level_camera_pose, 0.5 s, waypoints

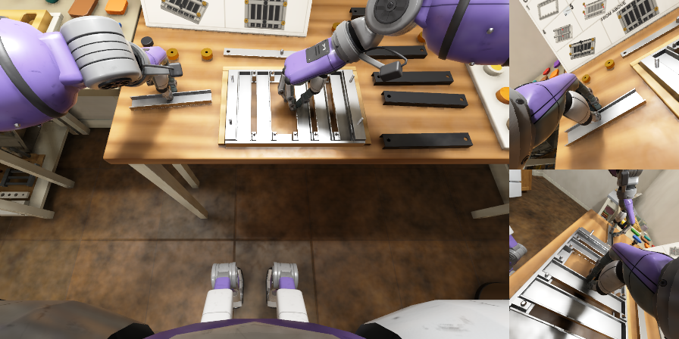R 90 413 317, -3 100 -1, -100 -3 2, 0, tips 15 39 124, 24 52 126, 6 53 126, -10 43 56. L -190 417 348, 0 100 0, 11 0 -99, 4, tips 15 -38 125, 24 -56 126, 6 -58 126, -10 -40 66. Base. Head 0 69. Camera 434, 0 93 36, 100 0 0
R522603329497600499400497502000t500500500i500500500m500500500r500500500 L452604337500600500511500401004t500500500i500500500m500500500r500500500 B500500500 E500500

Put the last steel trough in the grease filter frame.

R523603329497600499400497502012t500493500i500508500m500508500r500498505 L452604337500600500511500401000t503473488i497514495m499513493r500500498
